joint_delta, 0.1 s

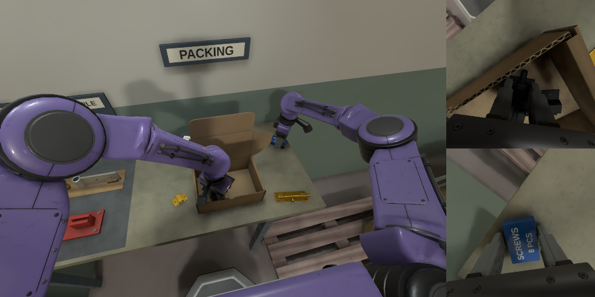R joints 97 38 51 55 -42 -79 -17, 625 -380 16, 0 0 -100, -76 65 0, 54. L joints 125 -14 39 96 -28 -46 35, 414 -45 21, 0 0 -100, 70 72 0, 28. Torso joints 717. Base. Camera 125 -15 629, 63 -12 -77, -19 -98 0

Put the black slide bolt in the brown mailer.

R500500500500501499501486 L500500500500500500500499
